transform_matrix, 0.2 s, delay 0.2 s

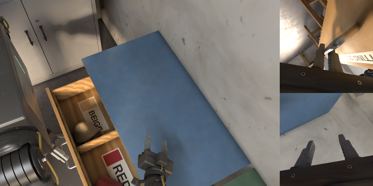R 462 -266 1003, 47 82 -31, -67 57 47, 55. L 125 -91 705, 50 -76 -41, 66 3 75, 10. Base. Camera 242 -523 1926, 23 43 -87, 91 -42 4
right matrix: -0.567 -0.674 0.473 0.462 0.013 0.567 0.823 -0.266 -0.824 0.473 -0.313 1.003; gripper: 0.055
left matrix: 0.561 0.660 0.500 0.125 0.644 0.032 -0.765 -0.091 -0.521 0.751 -0.407 0.705; gripper: 0.010
base: 0.000 0.000 0.000

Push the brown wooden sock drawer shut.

right matrix: -0.566 -0.675 0.473 0.462 0.012 0.567 0.823 -0.266 -0.824 0.472 -0.313 1.004
left matrix: 0.565 0.653 0.504 0.171 0.643 0.033 -0.765 -0.086 -0.516 0.756 -0.402 0.704; gripper: 0.000
